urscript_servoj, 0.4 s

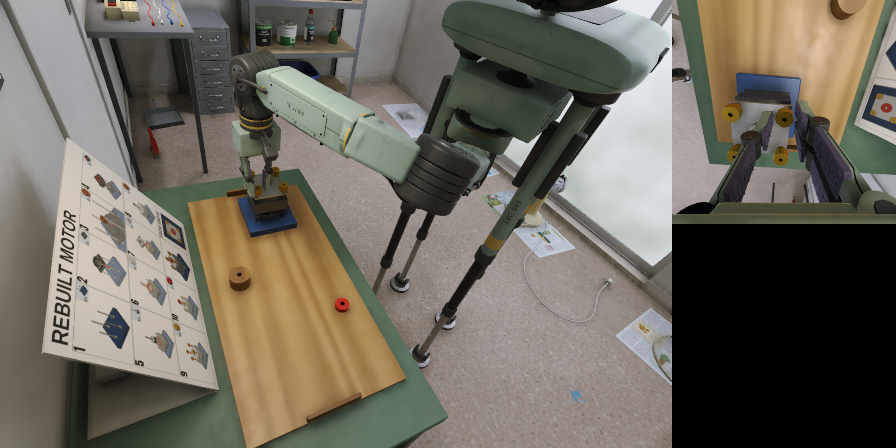R joints -16 112 83 103 67 91 -161, 600 -299 145, 0 0 -100, 96 -30 0, 26. Torso joints 572. Base. Camera 975 207 646, -58 -42 -69, -68 72 14
servoj([-0.2851, 1.9584, 1.4567, 1.7920, 1.1698, 1.5881, -2.8040])
rq_move(200)
set_torso([0.572])
set_base([0.000, 0.000, 0.0000])

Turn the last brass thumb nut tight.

servoj([-0.2786, 1.9088, 1.4167, 1.7904, 1.2079, 1.6362, -2.4029])
rq_move(230)
set_torso([0.570])
set_base([0.000, 0.000, -0.0001])
